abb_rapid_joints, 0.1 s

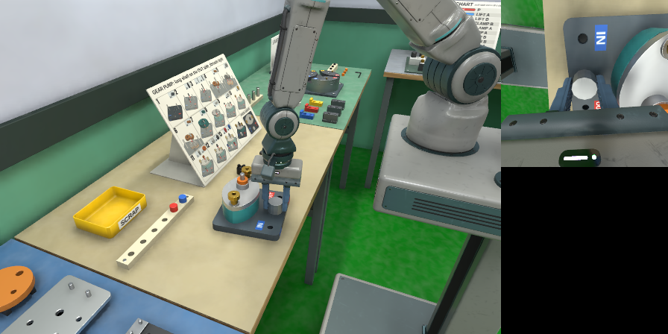R joints -31 43 1 127 -4 11 -66, 387 206 40, 0 0 -100, 98 20 0, 35. Torso joints 616. Base. Camera 177 831 550, 34 -78 -52, -92 -40 0
MoveAbsJ [-31.3,42.5,1.0,126.9,-3.8,10.6,-66.0], vmax, fine, tool0;
g_MoveTo 34.7;
Set_torso [616.0];
Set_base [0.0,0.0,0.0];

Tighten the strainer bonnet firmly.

MoveAbsJ [-34.4,42.6,-2.5,126.9,9.2,10.7,-49.2], vmax, fine, tool0;
g_MoveTo 25.5;
Set_base [-0.1,0.1,0.0];
